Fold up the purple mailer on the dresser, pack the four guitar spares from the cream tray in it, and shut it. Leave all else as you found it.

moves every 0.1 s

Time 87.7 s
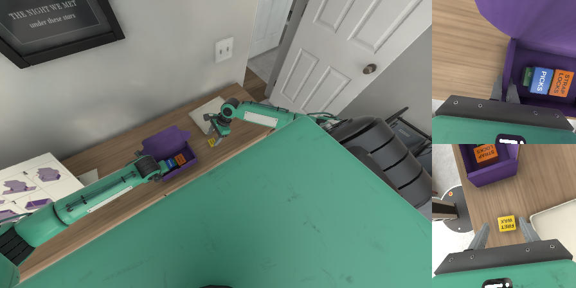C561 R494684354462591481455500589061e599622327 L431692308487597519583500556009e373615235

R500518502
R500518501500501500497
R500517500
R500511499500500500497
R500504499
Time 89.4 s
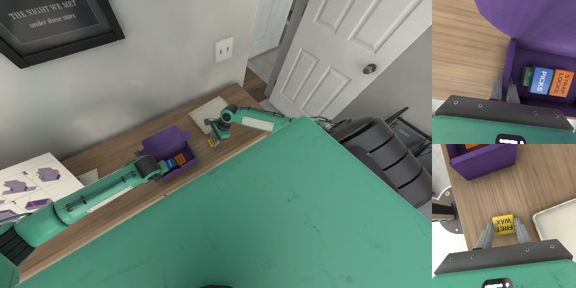C561 R494693355462591481455500589043e597625326 L431692308487597519583500556009e373615235

R496459492501498500500
R489457482500496500500
R479470471499495500500
R467482468500494500500
R458491472500494500500
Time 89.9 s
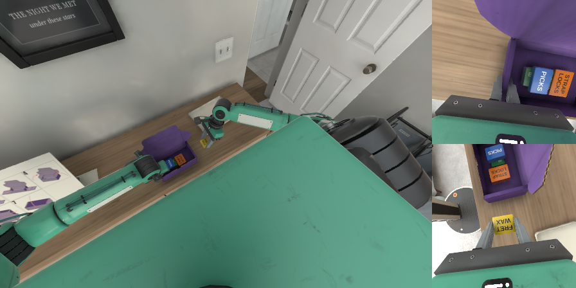C561 R483676343463591479448499585043e594623329 L431692308487597519583500556009e373615235

R454496475500494500500
R453498477500495500500
R453498477
R455501478
R465517483500500500500e464517491
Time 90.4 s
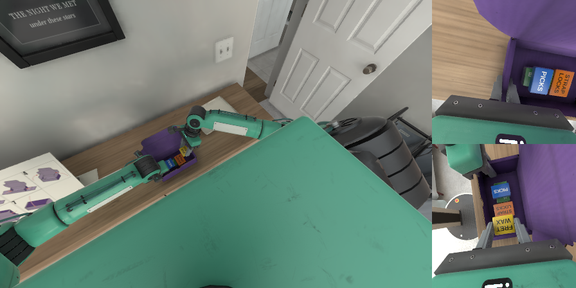C561 R459676332464591478444499583043e572633330 L430693307486597518582500558009e373615235

R476533487
R487538489
R496521499
R501509500
R502502499
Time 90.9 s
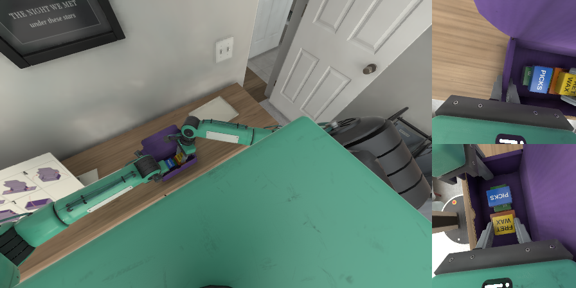C561 R455688329465591476443500582043e565638325 L431692308487597519582500557009e373615235

hold
hold
hold
R501498499500500500512
R502489500
R503477500
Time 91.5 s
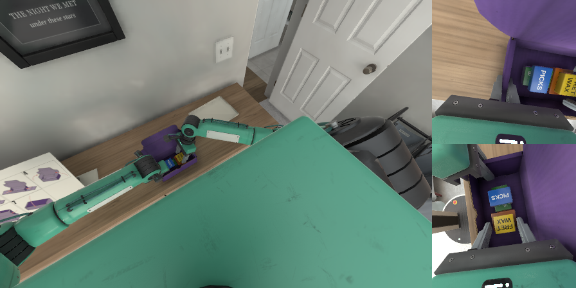C561 R455685329465591476443500582055e566637326 L431692308487597519582500557009e373615235

R503471500
R504473501
R515480507
R529488514
R539494519499500501500
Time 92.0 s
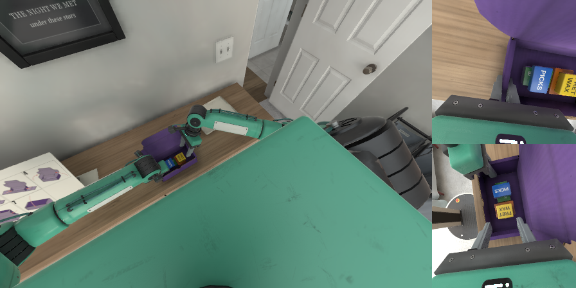C561 R464674334465591476444500583055e573633330 L431692308487597519583500557009e374615235

R542496522
R537496529499500501500
R527495536499500501497
R513495541499500501500
R500495542499500501497
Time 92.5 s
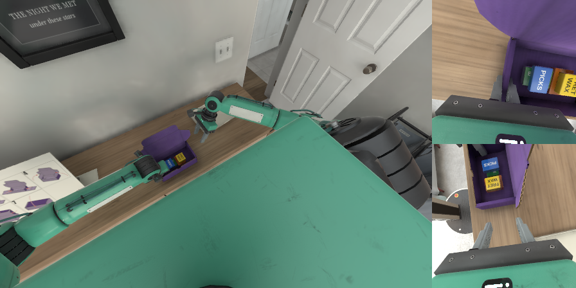C561 R477673353463589474444500583048e586625333 L431692308487597519583500556009e373615235

R486495540500500501500
R476495536500500501497
R471495526
R474496514500500501500
R484497505
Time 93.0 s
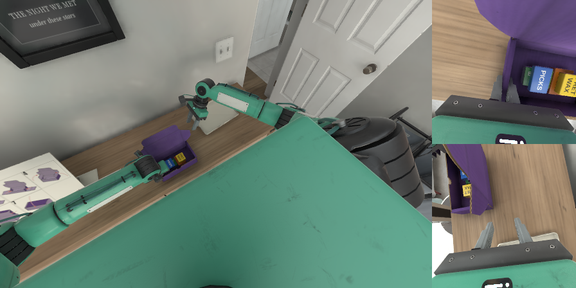C561 R466671367461588473443500582045e572624339 L431692307487597519583500556009e374615235

hold
hold
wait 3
R500499500
hold
hold
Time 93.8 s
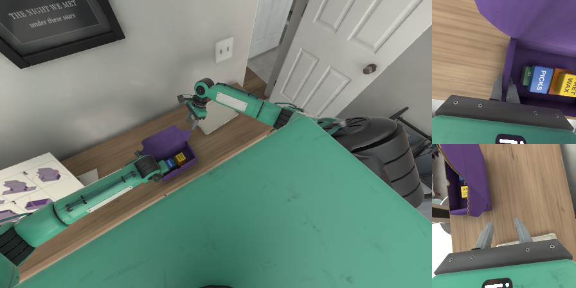C561 R465670367461588474443500582045e570624340 L431692307487597519583500556009e373615235

hold
R492499493496500506500
R486498486492499512500
R495498480491499514500
R507499477492500512500
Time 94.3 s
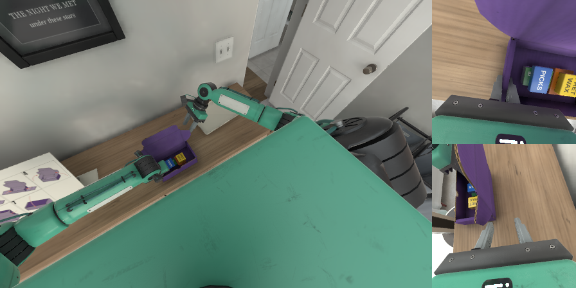C561 R463670361448578464443500582045e572627336 L431692307487597519583500556009e374615235

R507499477495501507500
R499498479
R491496482
R487496482
R486495483
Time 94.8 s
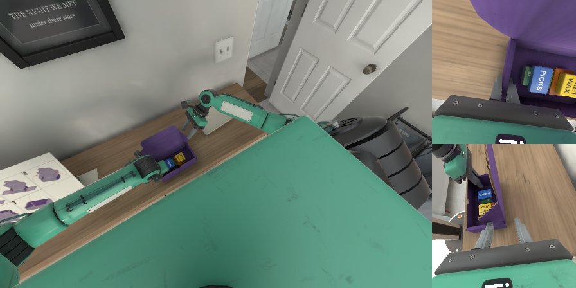C561 R461669352445575462443500582045e575630332 L431692307487597519582499557009e373615235

R487495485 L500503499
R489495488
R491496490500499501460
R493500495503496502460
R495505500505494503465
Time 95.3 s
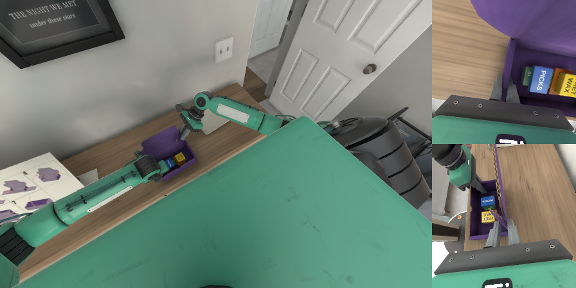C561 R456668348445575462440497580006e572631332 L430692307487597519582500557009e373615235

R497505501504495503500
hold
hold
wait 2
L501501499
L501500499500501500517
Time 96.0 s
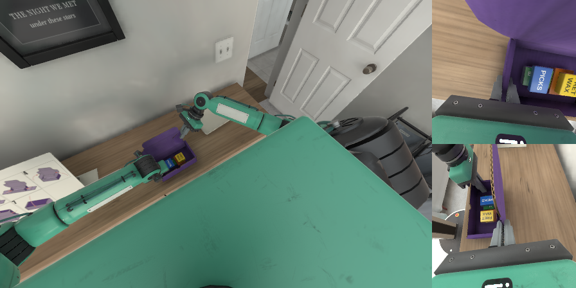C561 R456668348445574462438494578003e571631332 L430692308487597519582500557009e373615235

R499504498 L501499499
L501495500500502500500
L500484498499507501500
L500473496497513501500
L500469495495517502500
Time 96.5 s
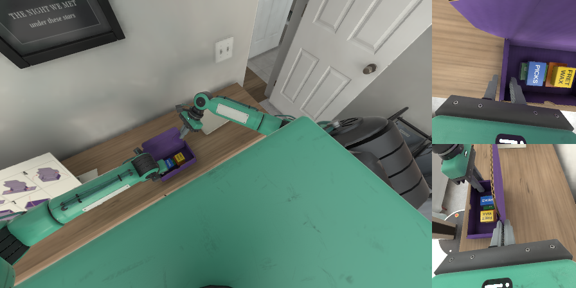C561 R456668348444574462438493578003e572631332 L431686307488598518587502548026e371611236

L498472496495518502500e489477509
L495479495496519502500e488477506
L491486493496519501506
L488490492496519501500
L487491493496519501511
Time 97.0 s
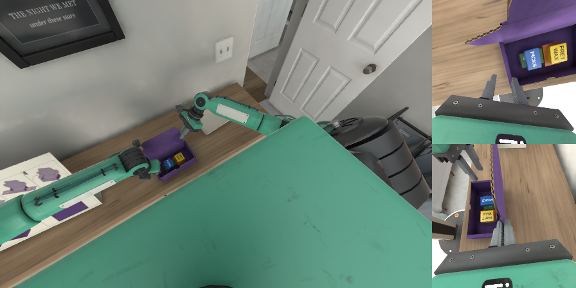C561 R456668348444574462438493578003e572631332 L427676304491599514599507515032e365600237

L486492493496519501500
L486492495496519501505
L485494496496518501500
L483494498496519500500
L482494499496519500500e491481497
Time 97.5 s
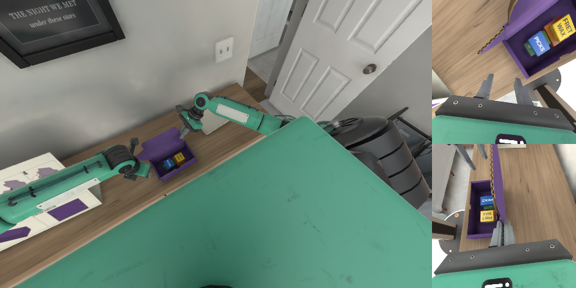C561 R456668348444574462438493578003e572631332 L419672302494599510597508479045e359592234

L482494498496519500500
L483494498496519500500
L483493501497519500500
L482489513497519500500
L482484526496519499500
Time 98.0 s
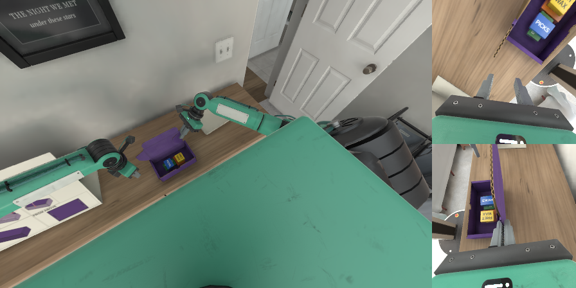C561 R456668348444574462438493578003e572632332 L410669304497600505584505446045e356584233

L482482531495519498500
L483482531496518498500
L489489533498516499500e509491524
L498497535499514500500e514496530
L510500527500511501500
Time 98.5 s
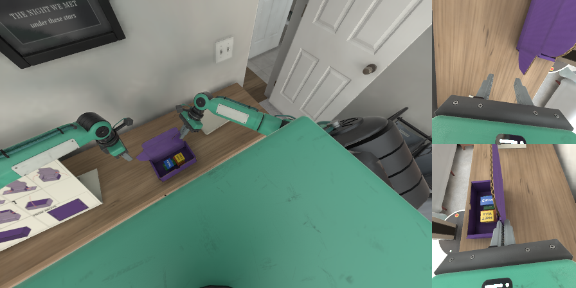C561 R456668348444574462438493578003e572632332 L403663322500600500563499422045e360578245

L518500513501506501500
L519500495501503500500
L518500483
L518500485
L520499494
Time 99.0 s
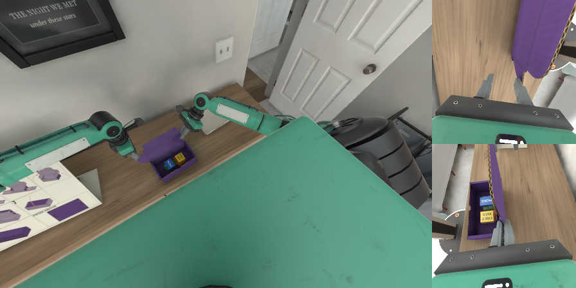C561 R456668347445574461437493577003e572631332 L412663321500600500558500418045e362579248

L522499501
L523499504
L522499506
L519499507e510501515
L516499506
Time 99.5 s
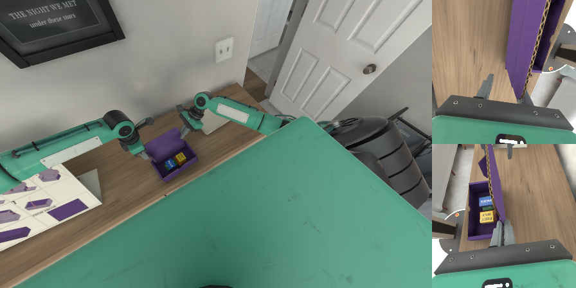C561 R456668348445574461437493577003e572631332 L421663323499600500557500418045e366580254

L515498505500500499460
L509499505500504500460
R499504498500501499500 L503499505501508500463
hold
L501499501500502499500
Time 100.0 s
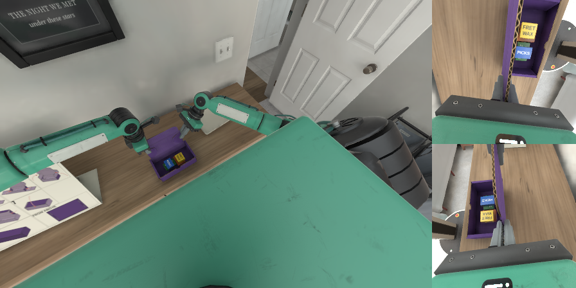C561 R456667348445574462438494578003e572631332 L424662325499600500551501414005e368580257

L501499500
hold
hold
hold
L504499498500497499500
L507499496500493499523
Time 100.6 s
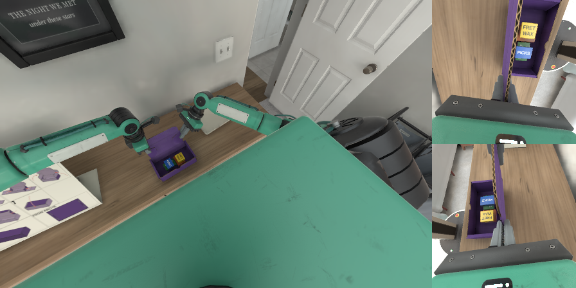C561 R456667348445574462438494578003e572631332 L424662325499600500552501415005e368580257

L510499495500494499500
L512498495499496499540
L509489498499498499522
L506478502500499500510
L504467508
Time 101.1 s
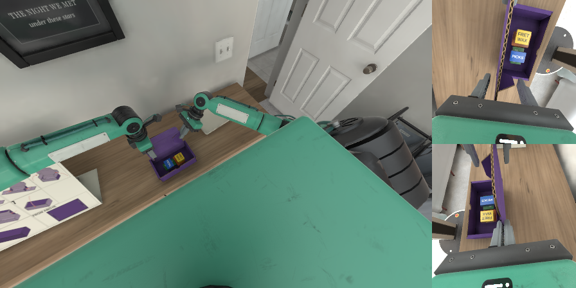C561 R456667347444574462438494578003e572631332 L429658324500600500558500418058e368579258

L504461512500500500495e503478511
L504457517
L506460520500500500491
L507475530
L509495538500500500471
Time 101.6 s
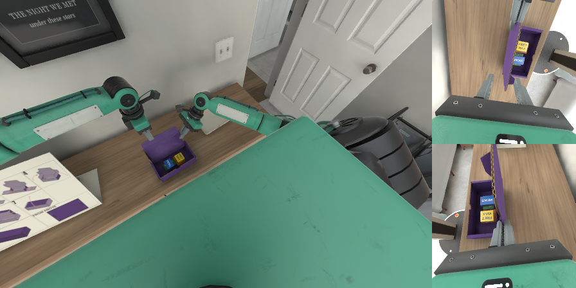C561 R455668348444574462438493578003e572631332 L432639335500600500558500418044e372570266

L519512531
L528522516
L527520498e516510512
L520511487501500500505
L512508484
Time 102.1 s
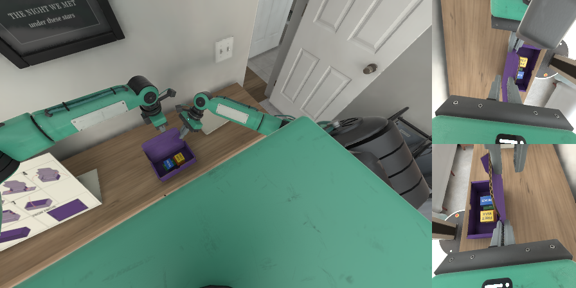C561 R455668347444574462438493578003e571631331 L443646342499600500558501418020e382574274

L508512486500501499509
L506519489
L505522491499500500511
R500503501 L502521495
L501513497500500500504
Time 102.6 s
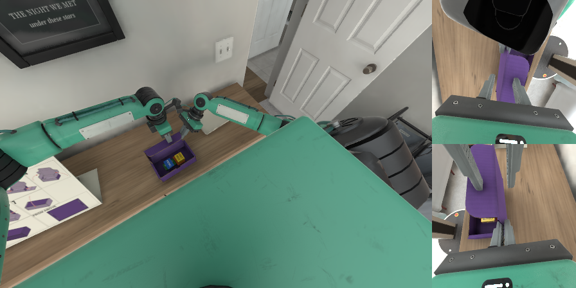C561 R456668347444574462437493577003e572631331 L446654338500600500557500418039e382578274

L500497497
R500503501499502498500 L500484497500500500508
R501503498497504497500 L500486498
R503502493495507496527 L500495498
R505502489496505496500 L500500498
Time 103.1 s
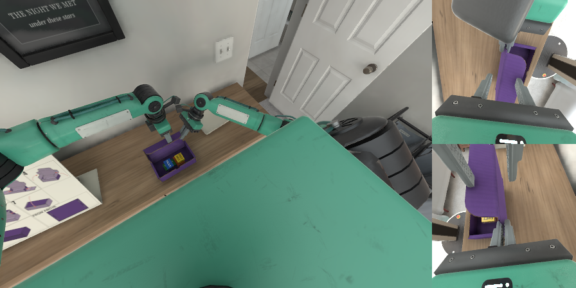C561 R456668346445574462441498581013e573632331 L446650337500600500557500418051e382577273

R508501490498502498540
R521502503500501499533
R531504518500500500500
R519509527497499500500
R498515528493498500472
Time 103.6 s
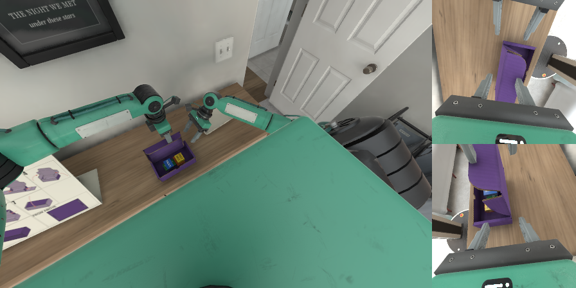C561 R465671351445574460442501582063e578630331 L446650337500600500558500418050e381577273

R484520525491497499500 L501502495
R478522517490496498460 L504504490501500500504
R470523498491497498460 L509508483
R464523481492497499460 L514513478e501506499
R467518473496498499468 L514516477
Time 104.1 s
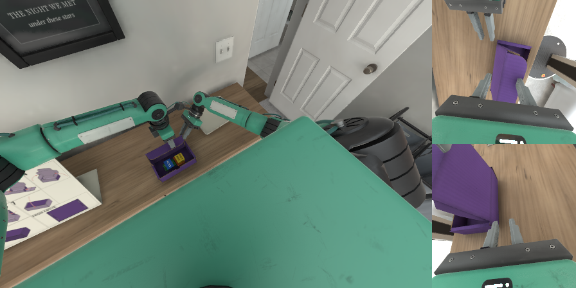C561 R453683355450566444437517576014e557632333 L450653331500600500558500418054e382579272

R474511474 L513517480
R489505481 L511519483
R503500488 L509519486
R507499494 L505513491
L502505497500500500500
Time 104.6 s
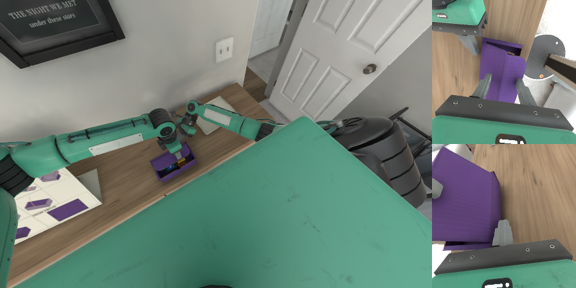C561 R447686347451566444437517576000e554635330 L455662324500600500557500418055e383584271

R500499499
hold
L499501498501500500497
R501499496500501500500 L501506495503501502500
R502499493 L502512491506501504500
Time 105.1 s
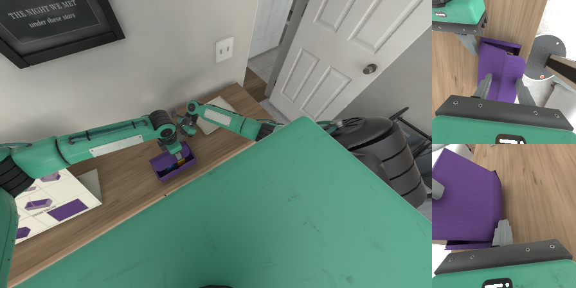C561 R448686346450566444437517576000e555635329 L456663323499600502557502418052e383585271

L503514492509501506500
L500514497511500508493
L498512501512500508500
L497511503512500508492
L497511503510500506500
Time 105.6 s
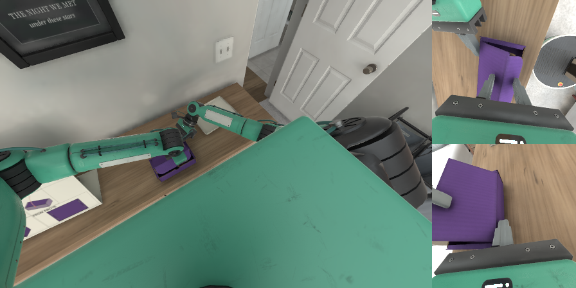C561 R448686346450566445438517577000e555636329 L456670322486597520555525420039e385588272

L498511502508499505500
L498513501505499503500e506506502
L499515501503500502505
L499513499502500501500
L500511498
